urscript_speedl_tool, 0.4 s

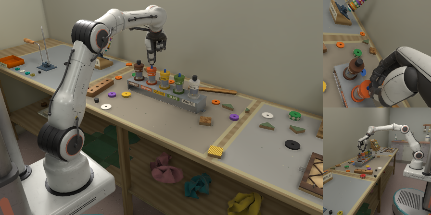R -48 520 1398, 0 100 0, 0 0 100, 14, tips 21 48 176, 34 82 178, 9 83 177, -15 61 79, -31 60 72. Base. Camera 1518, 0 50 86, 100 -1 0

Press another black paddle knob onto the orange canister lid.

speedl(in_tool([0.002, 0.000, 0.027, 0.00, 0.00, 0.00]), a=5)
rq_move(255)
set_thumb([0.000, 0.000, 0.000])
set_index([0.000, 0.000, 0.000])
set_middle([0.000, 0.000, 0.000])
set_ring([0.000, 0.000, 0.000])
set_little([0.000, 0.000, 0.000])
set_base([0.000, 0.000, 0.000])
